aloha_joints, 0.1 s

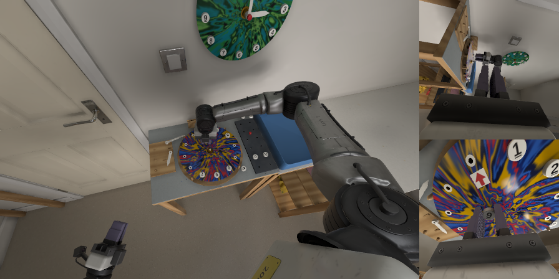R joints 68 53 -90 103 72 -76 97, 489 -288 63, 1 -1 -100, -70 -71 0, 22. L joints 70 59 -124 118 81 43 -115, 418 163 117, 57 -82 2, -1 1 100, 8. Torso joints 467. Base. Head -43 59. Camera 209 -46 692, 37 -35 -86, -69 -73 0
[1.221, 1.024, -2.169, 2.051, 1.419, 0.743, -2.000, 0.08, 1.184, 0.928, -1.565, 1.798, 1.261, -1.333, 1.689, 0.23, 0.467, 0.000, 0.000, 0.000, -0.758, 1.038]

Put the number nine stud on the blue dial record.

[1.222, 1.025, -2.169, 2.052, 1.419, 0.742, -2.000, 0.10, 1.203, 0.805, -1.575, 1.772, 1.262, -1.361, 1.475, 0.00, 0.467, 0.000, 0.000, 0.000, -0.759, 1.037]
